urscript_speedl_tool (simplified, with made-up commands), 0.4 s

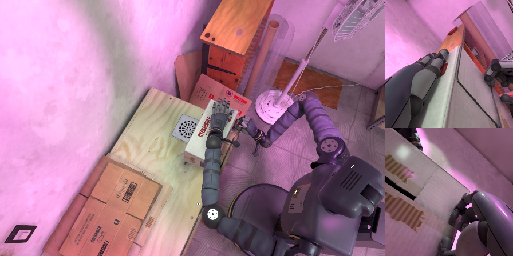R 223 1278 555, -89 8 44, -7 -100 4, 18, tips 17 24 106, 17 70 107, 6 43 74, -10 40 66, -21 39 60. L 155 1226 545, 11 89 44, -21 45 -87, 28, tips 55 -105 73, 26 -144 97, 5 -153 102, -18 -145 97, -40 -124 83. Base. Camera 2161, 0 93 38, 100 0 0

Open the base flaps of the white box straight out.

right: speedl(in_tool([0.002, -0.033, 0.006, 0.00, 0.00, 0.00]), a=5)
right: rq_move(207)
right: set_thumb([0.000, 0.000, 0.000])
right: set_index([0.000, 0.000, 0.000])
right: set_middle([0.000, 0.000, 0.000])
right: set_ring([0.000, 0.000, 0.000])
right: set_little([0.000, 0.000, 0.000])
left: speedl(in_tool([0.000, 0.000, 0.000, 0.00, 0.00, 0.00]), a=5)
left: rq_move(177)
left: set_thumb([0.005, 0.003, 0.000])
left: set_index([0.000, 0.000, 0.000])
left: set_middle([0.000, 0.000, 0.000])
left: set_ring([0.000, -0.002, -0.003])
left: set_little([0.002, 0.002, 0.003])
set_base([0.000, 0.000, 0.000])
